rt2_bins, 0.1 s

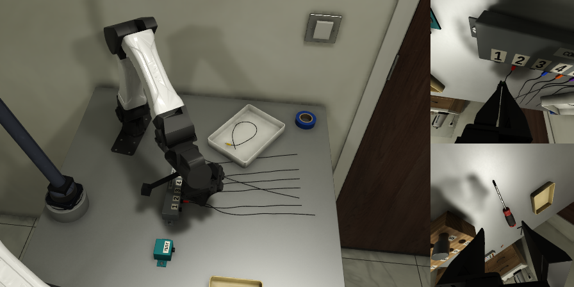R 346 -338 118, 40 28 -87, 10 93 34, 75. L 328 77 37, 49 8 -87, -15 99 0, 4. Camera 486 -525 948, -14 65 -74, 97 24 3

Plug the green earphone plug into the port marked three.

0 128 128 128 128 128 128 0 126 134 126 128 128 128 255
